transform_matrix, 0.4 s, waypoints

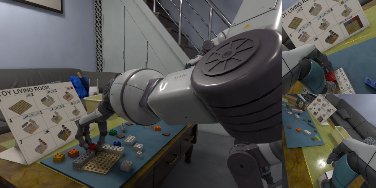R 543 -458 276, 0 0 -100, 70 71 0, 50, tips 22 23 153, 30 93 155, 6 93 154. L 643 399 50, 3 -4 -100, -95 -30 -2, 27, tips 21 -34 153, 34 -81 155, 9 -81 154. Camera 105 865 369, 55 -82 -16, -83 -56 1
right matrix: -0.711 0.703 0.003 0.543 0.703 0.711 0.001 -0.458 -0.001 0.003 -1.000 0.276; gripper: 0.050; thumb: 0.022 0.023 0.153; index: 0.030 0.093 0.155; middle: 0.006 0.093 0.154
left matrix: 0.295 -0.955 0.034 0.643 -0.954 -0.297 -0.039 0.399 0.047 -0.021 -0.999 0.050; gripper: 0.027; thumb: 0.021 -0.034 0.153; index: 0.034 -0.081 0.155; middle: 0.009 -0.081 0.154

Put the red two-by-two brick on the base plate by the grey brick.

right matrix: -0.711 0.703 0.004 0.543 0.703 0.711 0.001 -0.458 -0.001 0.003 -1.000 0.276
left matrix: 0.296 -0.955 0.022 0.643 -0.955 -0.296 0.001 0.398 0.005 -0.021 -1.000 0.044; gripper: 0.012; thumb: 0.022 -0.044 0.151; index: 0.034 -0.076 0.154; middle: 0.009 -0.077 0.153
